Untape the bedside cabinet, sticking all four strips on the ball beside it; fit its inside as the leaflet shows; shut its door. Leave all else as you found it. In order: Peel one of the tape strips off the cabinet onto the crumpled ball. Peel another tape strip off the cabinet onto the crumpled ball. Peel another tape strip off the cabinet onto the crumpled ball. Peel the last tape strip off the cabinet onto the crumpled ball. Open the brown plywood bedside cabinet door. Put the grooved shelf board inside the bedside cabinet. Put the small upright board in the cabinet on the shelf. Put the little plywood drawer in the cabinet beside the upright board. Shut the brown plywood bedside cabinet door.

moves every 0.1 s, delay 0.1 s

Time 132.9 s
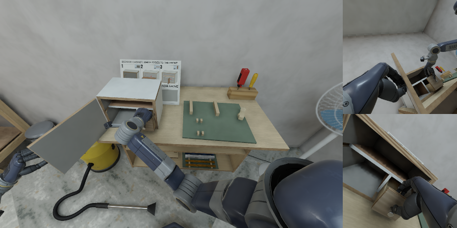C543 R466623366506590543512457589029t514525624i524569626m506568626r490541562l478539555e519623281 L381619314567529569480596479008t519466624i520445625m504441627r488450622l472448609e382588230 E480543

R500482484512497498500r500500502
R496491477514499498500l500500502
R494500474516500499500
R493506474516500499500r500499501l500500502
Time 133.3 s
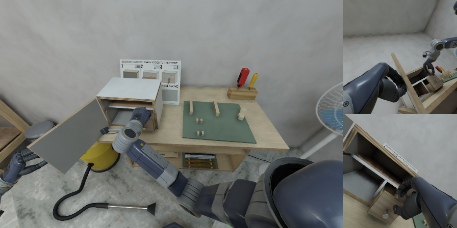C543 R465616359506580559508440580029t514525624i524569625m506568626r490541565l478539558e524627275 L381619314567529569480596479008t519466624i520445625m504441627r488450622l472448609e382588230 E480543

R494516481514500499500
R496524492511500499500
R497527503508499499500
R499524511506500499500
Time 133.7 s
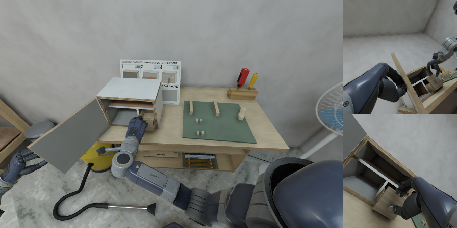C543 R463622354507568573507427568029t514525624i524569625m506568626r490540566l478539559e528630271 L381619314567529569480596479008t519466624i520445625m504441627r488450622l472448609e382588231 E480543

R502514519
R503505524
R504501526
R504501527
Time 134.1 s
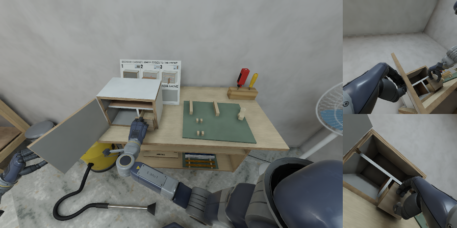C543 R463628363508564576506423564029t514525624i524569625m506568626r490540566l478539559e528629274 L381619314567529569480596479008t519466624i520445625m504441627r488450622l472448609e382588230 E480543

R504500527
R504500526
R503500521m501501499
R503499515
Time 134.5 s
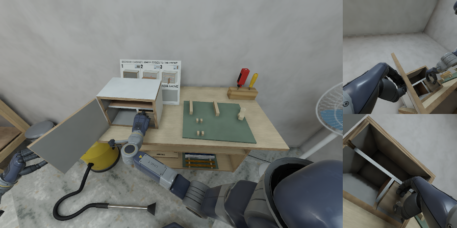C543 R464629374508564576506423564029t514525624i524569625m506568626r490540566l478539559e526627278 L381619314567529569480596479008t519466624i520445625m504441627r488450622l472448609e382588230 E480543

R502499511m501501500
R502500508
R501500504m500502501
R501500503
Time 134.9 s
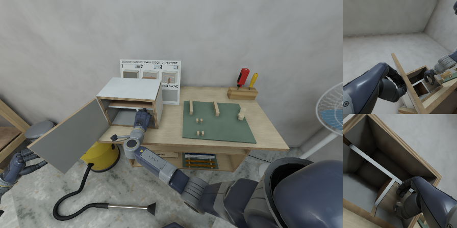C543 R464628378508564576506423564027t514525624i524569625m507565624r490540566l478539559e526626280 L381619314567529569480596479008t519466624i520445625m504441627r488450622l472448609e382588231 E480543

hold
Rm500506502
R501500499i500500501
R501499480m500507502
R503496460m501506502
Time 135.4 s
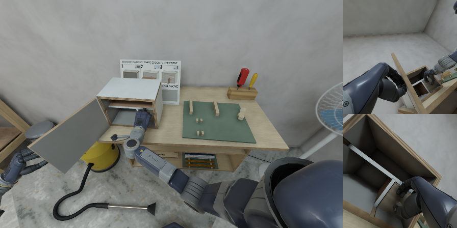C543 R464628378508564577506423564028t514525624i524569625m506566625r490540566l478539559e526626280 L381619314567529569480596479008t519466624i520445625m504441627r488450622l472448609e382588231 E480543

R514492456499500502500m501500500
R527489466497501503500m500497499 L504501500
R540488478495501504500 L510501498
R549487486494502505500 L518501495
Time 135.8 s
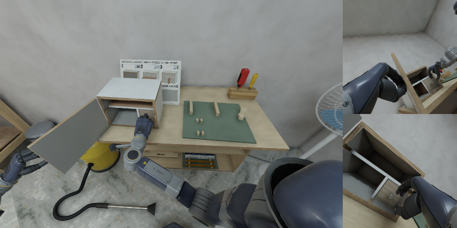C543 R470626362506566575508425565030t514525624i524568626m507570626r490540566l478539559e533631271 L381619314567529569480596479008t519465624i520445625m504441627r488450622l472448609e382588230 E480543

R552485491494502505500 L527501493501501501500
R550482494495503505500 L534501491t498489496m501507497
R546477502495504505500 L541501492500502501500
R542472509495504504500 L545501493500503501500e498494482
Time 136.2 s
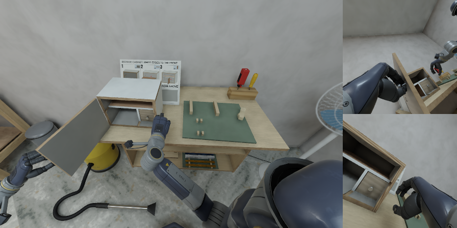C543 R493618358502573568517432572029t514525624i524568626m506569625r490540566l478539559e544634261 L393619310567528568481596479007t521465623i520445625m504442626r488450622l472448609e379586218 E480543

R538467516495504503500 L547501496e499496487
R536464520495505503500 L547501499e500499490
R535462521495505503500 L548501502
R533465520495504502500 L548501505
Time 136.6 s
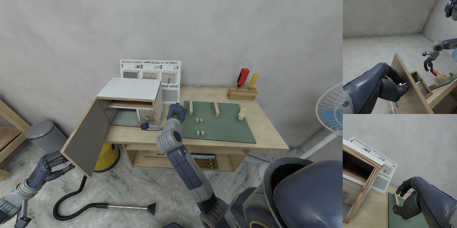C543 R509604365503578562525439575029t514525624i524568626m506569625r490540566l478539559e538632270 L412619309568528567481596479007t526465623i520444625m504442626r488450622l472448609e379585212 E480543

R521478512497503501500 L547501509
L546501512500500501500t489489497
L545501515500499502500e504511510
L544501518500498502500e505513514
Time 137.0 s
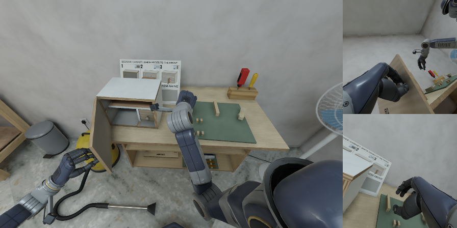C543 R516596369504581559528443577029t514525624i524568626m506569625r490540566l478539559e536630276 L431619313568528568481596479007t525466624i520445625m504443626r488450622l472448609e381590213 E480543

R501500500 L542501523500496501500e508518515
L539500526500494501500e512522516
L537500529500493501500e515525517
L535500531500492501500e518527519
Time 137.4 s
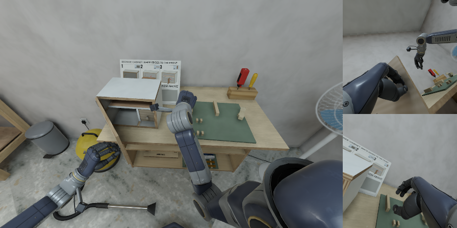C543 R516596369504581559528442577029t514525624i524568626m506569625r490540566l478539559e535630276 L447619321565529571481596478004t523465624i520447624m504444625r488450622l472448609e384596217 E480543

L532500534500492501500
L530500536501491501500t492489496i500502499
L527500538501489501500
L525499539500487501500
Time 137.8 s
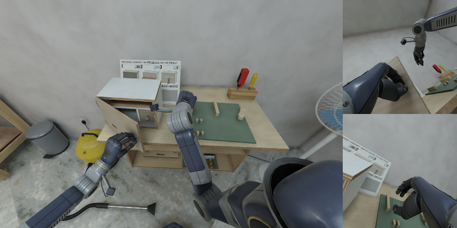C543 R516597369504581559528442577029t514525624i524568626m506569625r490540566l478539559e535630276 L463619337554528579484596476005t524465624i521447624m504444625r488450622l472448609e397613227 E480543

L522499540500485500500
L519499541500485500500m500503499
L515499538500485500500
L510499533500486500500
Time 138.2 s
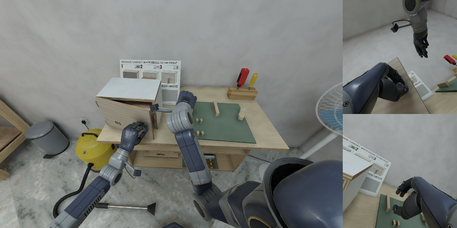C543 R516597369504581559528442577029t514525624i524568626m506569625r490540566l478539559e535630276 L471619352538528588489596474006t524466624i521447624m504444624r488450622l472448609e412623233 E480543

L506500524500490501500
L503500517499493501500t494491497m501502501
L501500509t497497499i500501500m500501500
Lt500501500i500499500m500499500r500499500l500499500
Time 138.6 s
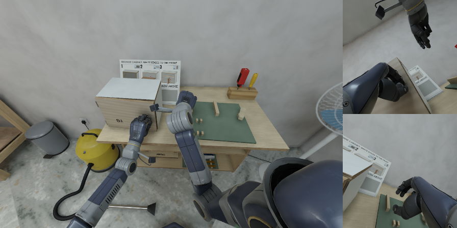C543 R516597369504581559528443577029t514525624i524568626m506569625r490540566l478539559e535630276 L474619363523529593493596472006t524466624i521447624m503444624r488450622l472448609e426628239 E480543

L499500500500500500500t500502500i500498500m500498500r500497500l500497500
Lt500504500i500497500m500496500r500496500l500496500
Lt499505500i500496500m500495500r500495500l500495500
Lt495513500i500485500m500487500r500484500l500484500
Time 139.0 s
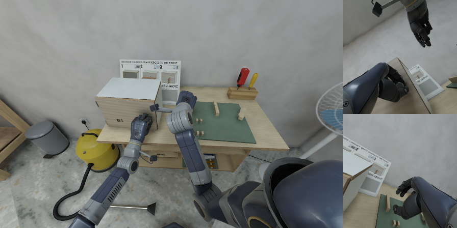C543 R516597369504581559528443577029t514525624i524568626m506569625r490540566l478539559e535630276 L474620364522529593493596472011t525468624i521443625m503442625r488447622l472445609e427628240 E480543

Lt493510500i500482499m500488500
Lt493506500i500486500
Lt495501500i500495501m501496501r500492500l501492500
L500499497i500501501m501497501
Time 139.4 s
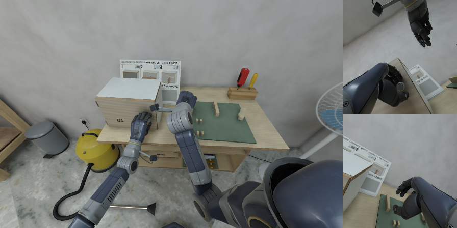C543 R516597369504581559528442577029t514525624i524568626m506569625r490540566l478539559e535630276 L474620364522529593493596472036t518479624i521426625m503430624r488432622l472430609e427628240 E480543

L497496489m501497501
L495493478t499503500i500498500m500495500r500495500l500495500
L493488470t499507500i500494500m500493500r500493500l500493500e498507470
L492484467i500494500
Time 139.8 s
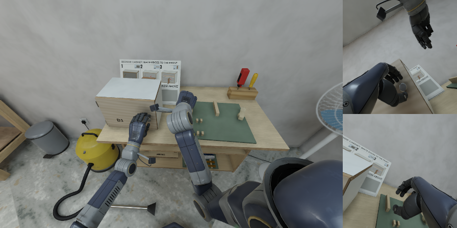C543 R516597369504581559528443577029t514525624i524568626m506569625r490540566l478539559e535630275 L473618359522529593493596472038t516479624i521427625m504427625r487427622l473425609e427629234 E480543

L492483466i500496500
L493482467
L495486476r500499500l500499500
L498493489
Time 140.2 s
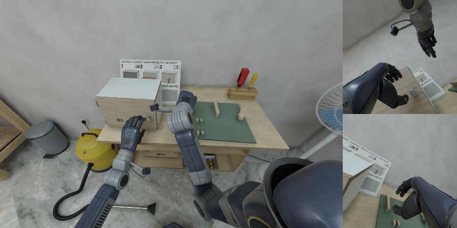C543 R516596369504581559528443577029t514525624i524568626m506569625r490540566l478539559e535630276 L469610344522529593493596472050t515486624i521421625m504421625r487421622l473419609e428632217 E480543

hold
hold
hold
hold
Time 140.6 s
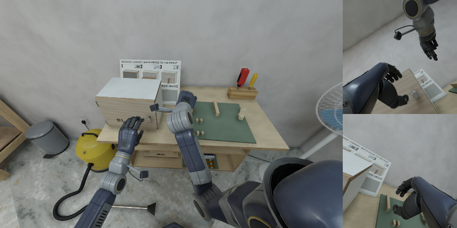C543 R516597369504581559528443577029t514525624i524568626m506569625r490540566l478539559e535630276 L469609343522529593493596472050t515486624i521421625m504421625r487420622l472418609e428632217 E480543

hold
R500499498 L500500498
hold
hold
hold
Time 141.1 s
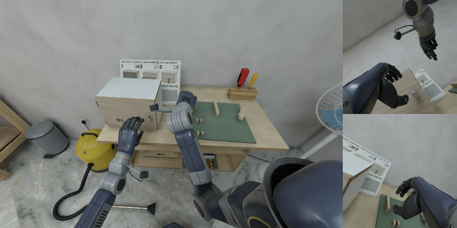C543 R516596369504581559528442577029t514525624i524568626m506569625r490540566l478539559e535630276 L469609343522529593493596472050t515486624i521421625m504421625r487420622l472418609e428632217 E480543

hold
hold
hold
hold
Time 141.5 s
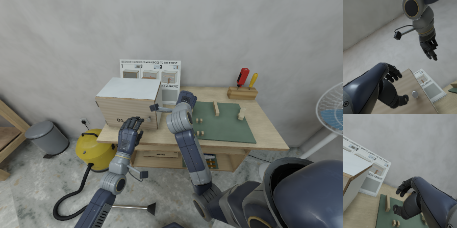C543 R516596369504581559528443577029t514525624i524568626m506569625r490540566l478539559e535630276 L469609343522529593493596472050t515486624i521421625m504421625r487420622l472418609e428632217 E480543

hold
hold
hold
hold
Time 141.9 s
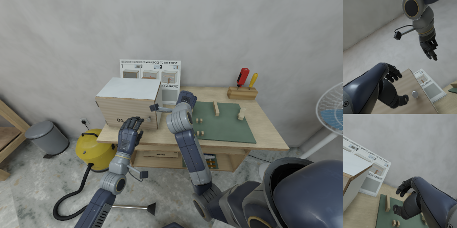C543 R516596369504581559528443577029t514525624i524568626m506569625r490540566l478539559e535630276 L469609343522529593493596472050t515486624i521421625m504421625r487420622l472418609e428632217 E480543

done
